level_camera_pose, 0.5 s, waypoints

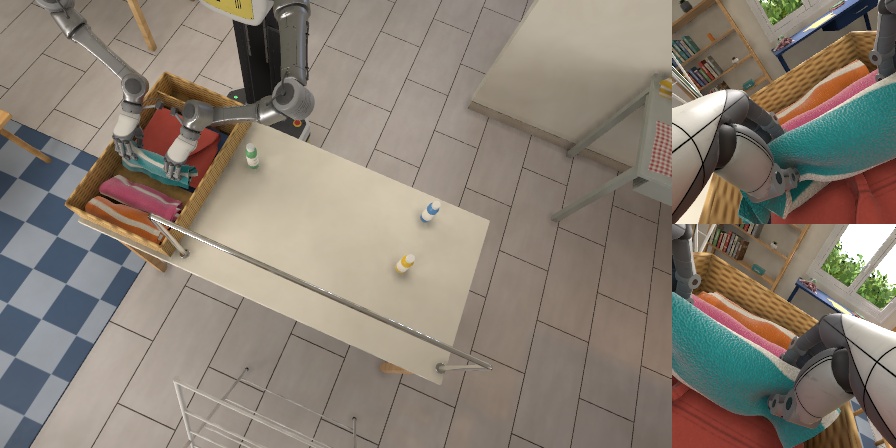R -579 1314 727, -1 96 -28, -38 -27 -89, 18, tips 16 34 134, 25 69 135, 6 69 135, -11 66 132. L -436 1314 665, -20 96 -20, 38 26 89, 16, tips 16 -37 133, 25 -69 135, 6 -70 135, -11 -66 132. Base. Camera 2218, 10 93 34, 99 -10 0
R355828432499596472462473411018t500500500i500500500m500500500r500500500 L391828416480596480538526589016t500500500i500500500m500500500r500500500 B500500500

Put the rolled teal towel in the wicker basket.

R352835425500597474462476411004t501510497i499494498m500497498r500497499 L388835409481596482538524589002t500494498i499506498m500504499r500501499
